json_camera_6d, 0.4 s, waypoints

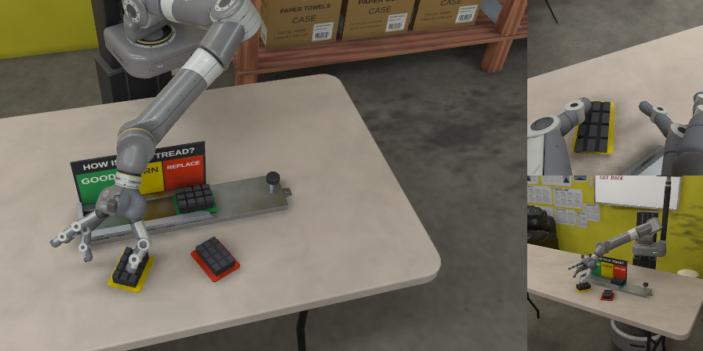R -357 194 1472, -23 97 7, -97 -24 8, 83, tips 0 -54 176, 30 125 157, 0 52 178, -30 125 157. Base. Camera 1301, 5 -68 -73
{"arm": {"position": [-0.357, 0.194, 1.472], "rotation": [-0.093, 0.045, -0.995, -0.968, -0.237, 0.080], "gripper": 0.083, "thumb": [0.000, -0.054, 0.176], "index": [0.030, 0.125, 0.157], "middle": [0.000, 0.052, 0.178], "ring": [-0.030, 0.125, 0.157]}, "base": [0.000, 0.000, 0.000]}

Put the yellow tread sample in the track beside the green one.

{"arm": {"position": [-0.303, 0.149, 1.512], "rotation": [-0.176, 0.434, -0.884, -0.953, -0.298, 0.043], "gripper": 0.083, "thumb": [0.000, -0.054, 0.176], "index": [0.030, 0.125, 0.157], "middle": [0.000, 0.053, 0.178], "ring": [-0.030, 0.125, 0.157]}, "base": [0.000, 0.000, 0.000]}
